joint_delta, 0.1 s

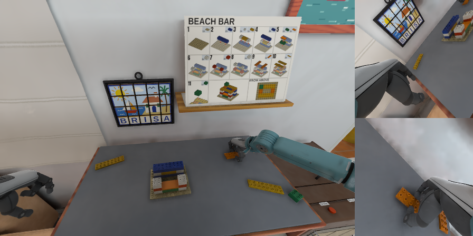R joints 33 69 -39 100 46 -49 38, 515 -427 16, 0 0 -100, 100 -9 0, 16, tips 17 24 107, 17 66 108, 6 44 68. L joints 95 84 -91 129 71 -52 27, 439 301 153, 0 0 -100, -91 42 0, 26, tips 15 -18 124, 15 -75 125, 7 -44 74. Torso joints 274. Base. Head -16 34. Camera 166 -24 548, 80 -23 -56, -28 -96 0

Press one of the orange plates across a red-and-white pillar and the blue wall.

R507506500514516495483496t500501499i501497499m500500498 L500500500500500500500501t500501500i500500500m500500500 B500500500 E500500
